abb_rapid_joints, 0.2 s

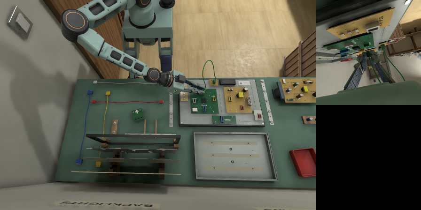R joints 40 75 59 122 17 10 -117, 411 314 79, 1 87 -50, -100 0 -1, 15. Torso joints 348. Base. Camera 808 148 880, -36 -6 -93, -3 100 -5
MoveAbsJ [40.2,75.3,58.8,121.9,17.3,9.9,-117.3], vmax, fine, tool0;
g_MoveTo 14.8;
Set_torso [348.3];
Set_base [0.0,0.0,0.0];

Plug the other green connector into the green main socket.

MoveAbsJ [40.7,77.2,58.6,122.5,15.2,7.8,-119.6], vmax, fine, tool0;
g_MoveTo 7.9;
Set_base [0.2,-0.1,0.0];
